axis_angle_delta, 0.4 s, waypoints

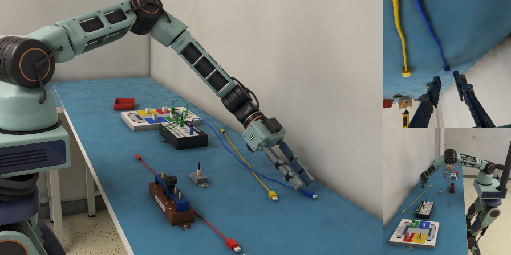R 630 -270 40, 18 -80 -57, 97 22 0, 32. Base. Camera -88 -997 479, 46 84 -30, 88 -48 2

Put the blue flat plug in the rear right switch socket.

position: 0.7 -0.9 -1.9; rotation: -0.12 -0.55 0.82 0.9
base: 0.0 0.0 0.0
